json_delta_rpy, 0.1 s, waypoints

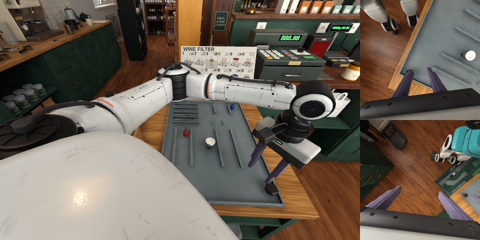R 360 -421 419, 0 0 -100, 0 100 0, 128. L 462 118 86, -1 1 -100, 6 100 1, 50. Base. Head 54 41. Camera 120 68 506, 44 61 -66, 81 -59 0

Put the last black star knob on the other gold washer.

{"right": {"position": {"x": -0.4, "y": 1.0, "z": -0.2}, "rotation": {"roll": 0.1, "pitch": 0.0, "yaw": 0.0}}, "left": {"position": {"x": 20.0, "y": -47.9, "z": -8.8}, "rotation": {"roll": -0.5, "pitch": -0.7, "yaw": 6.7}}, "head": {"pan": -0.7, "tilt": -0.1}}
